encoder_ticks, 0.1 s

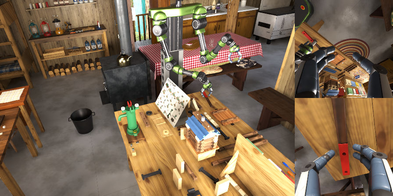R joints -36 13 74 28 -57 132, 477 117 25, 0 0 -100, -27 -96 0, 44, tips 0 -31 146, 12 30 147, -12 30 147. L joints 17 14 134 -13 -95 -157, 523 371 372, 28 0 -96, 69 69 20, 44, tips 0 31 145, 12 -30 147, -12 -30 147. Torso joints 719. Base. Camera 2030 -988 1190, -81 24 -54, 33 94 -7
1642,2198,2890,2370,1397,3555,44,0,-31,146,12,30,147,-12,30,147,2242,2203,3568,1898,964,266,44,0,31,145,12,-30,147,-12,-30,147,719,0,0,2048

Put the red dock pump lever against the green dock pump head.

1642,2201,2864,2378,1419,3541,44,0,-31,146,12,30,147,-12,30,146,2242,2202,3568,1898,965,266,44,0,31,145,12,-30,147,-12,-29,147,719,0,0,2048
